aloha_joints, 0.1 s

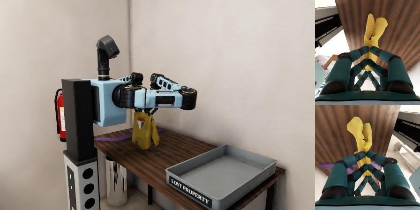R joints 86 42 -72 126 105 -90 -92, 320 -51 265, -13 26 -96, -99 1 13, 0, tips 18 -11 129, 19 5 131, -19 5 131, -19 -5 132. L joints 86 43 -72 127 -74 90 87, 318 54 265, -13 -26 -96, 99 1 -14, 0, tips 18 12 130, 19 -3 130, -19 -5 132, -19 5 132. Torso joints 737. Base. Camera -483 -1104 562, 63 75 -18, 77 -64 0
[1.503, 0.743, -1.253, 2.218, -1.293, 1.565, 1.525, 0.00, 0.018, 0.012, 0.130, 0.019, -0.003, 0.130, -0.019, -0.005, 0.132, -0.019, 0.005, 0.132, 1.500, 0.727, -1.252, 2.207, 1.840, -1.568, -1.613, 0.00, 0.018, -0.011, 0.129, 0.019, 0.005, 0.131, -0.019, 0.005, 0.131, -0.019, -0.005, 0.132, 0.737, 0.000, 0.000, 0.000]

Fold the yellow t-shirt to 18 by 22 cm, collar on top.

[1.503, 0.742, -1.253, 2.218, -1.293, 1.566, 1.525, 0.00, 0.018, -0.001, 0.124, 0.019, 0.017, 0.117, -0.019, 0.021, 0.116, -0.019, -0.021, 0.115, 1.500, 0.727, -1.252, 2.207, 1.840, -1.568, -1.613, 0.00, 0.018, 0.002, 0.124, 0.019, -0.018, 0.116, -0.019, -0.020, 0.116, -0.019, 0.020, 0.116, 0.737, 0.000, 0.000, 0.000]
